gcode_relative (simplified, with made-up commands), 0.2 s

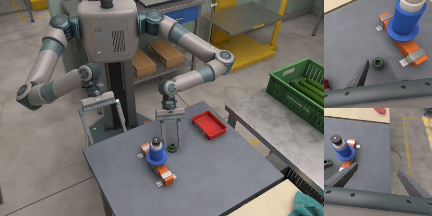R 714 -35 182, 56 18 -81, 30 -95 0, 128. L 672 238 34, 57 0 -82, -1 -100 0, 57. Base. Camera 1549 45 1049, -74 12 -66, 16 99 1

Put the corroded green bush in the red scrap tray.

G4 P0
